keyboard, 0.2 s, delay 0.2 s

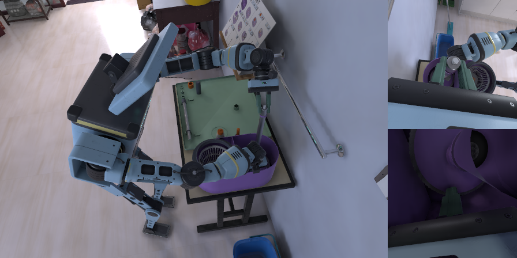R 210 1156 653, 8 99 11, 99 -9 15, 0. L 224 783 718, 1 71 -70, -100 -1 -3, 24. Base. Camera 1959, -6 77 63, 100 7 0

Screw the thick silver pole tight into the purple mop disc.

L> e1 z13
